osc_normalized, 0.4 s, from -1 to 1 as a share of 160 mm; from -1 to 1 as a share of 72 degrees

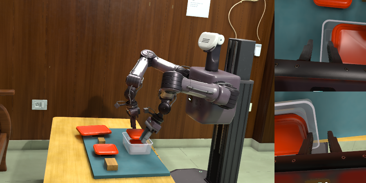R 398 -212 116, -18 -2 -98, -2 -100 3, 33. L 399 -13 111, 50 -2 -86, -2 -100 1, 33. Base. Camera 950 1614 751, -28 -93 -21, -96 27 9

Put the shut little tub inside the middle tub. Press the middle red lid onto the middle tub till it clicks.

[0.003, -0.003, -0.076, -0.001, 0.003, 0.000, 0.38, -0.001, -0.002, -0.080, 0.000, 0.000, 0.000, 0.39, 0.000, 0.000, 0.000]
